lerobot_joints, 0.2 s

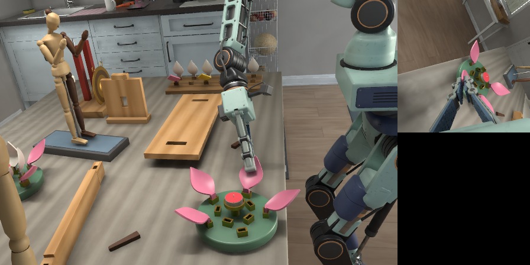R joints 15 54 44 120 -139 -21 -20, 353 351 82, -19 71 -68, 15 70 69, 5. Torso joints 375. Base. Camera 297 1102 564, 20 -87 -46, -98 -17 -10
{"j1.pos": 15.2, "j2.pos": 53.6, "j3.pos": 43.8, "j4.pos": 120.0, "j5.pos": -139.2, "j6.pos": -20.9, "j7.pos": -20.1, "grip.pos": 4, "t1.pos": 375.0, "forward.pos": 0.0, "left.pos": 0.0, "turn_left.pos": 0.0}

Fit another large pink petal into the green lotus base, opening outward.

{"j1.pos": 15.1, "j2.pos": 53.3, "j3.pos": 43.8, "j4.pos": 120.2, "j5.pos": -139.1, "j6.pos": -20.6, "j7.pos": -19.9, "grip.pos": 21, "t1.pos": 375.0, "forward.pos": 0.0, "left.pos": 0.0, "turn_left.pos": 0.0}
